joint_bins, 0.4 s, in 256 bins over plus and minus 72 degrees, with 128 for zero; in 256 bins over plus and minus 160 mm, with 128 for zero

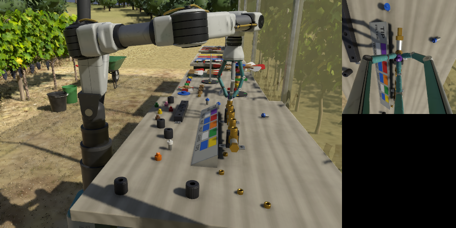R joints 102 29 -92 79 -84 92 -92, 597 -70 106, 0 0 -100, 79 -62 0, 17, tips 0 -15 199, 12 7 200, -13 7 199. Torso joints 298. Base. Camera 328 -1156 387, 2 95 -31, 100 -2 0

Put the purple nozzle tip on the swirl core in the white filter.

128 128 128 128 128 128 127 21 128 124 129 134 132 130 124 131 129 128 128 128 128
